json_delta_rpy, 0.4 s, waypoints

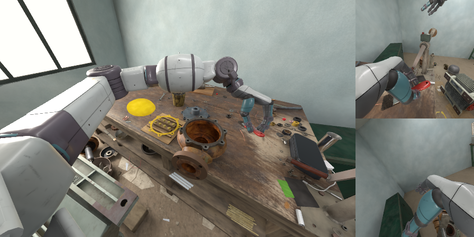R 671 -525 540, 81 -26 -52, -31 -95 0, 119, tips 21 -14 152, 30 130 154, 6 130 155. L 655 -26 264, -43 -31 -85, -48 87 -8, 14, tips 22 -40 153, 30 -74 154, 7 -74 154. Base. Head 32 38. Camera 214 46 570, 67 42 -61, 53 -85 0

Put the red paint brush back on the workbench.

{"right": {"position": {"x": -0.1, "y": -0.1, "z": 0.0}, "rotation": {"roll": 0.1, "pitch": -0.1, "yaw": 0.1}, "thumb": {"thumb_x": -0.1, "thumb_y": 0.1, "thumb_z": 0.0}, "index": {"index_x": 0.0, "index_y": -0.1, "index_z": 0.0}, "middle": {"middle_x": 0.0, "middle_y": -0.1, "middle_z": 0.0}}, "left": {"position": {"x": 116.8, "y": -64.5, "z": -57.4}, "rotation": {"roll": 11.4, "pitch": -13.4, "yaw": -24.6}, "grip": 0.00, "thumb": {"thumb_x": 5.4, "thumb_y": -27.0, "thumb_z": -10.0}, "index": {"index_x": -1.0, "index_y": 20.9, "index_z": -8.5}, "middle": {"middle_x": 0.0, "middle_y": 5.2, "middle_z": -2.3}}, "base": {"forward": 0.1, "left": -0.1, "turn_left": 0.0}}
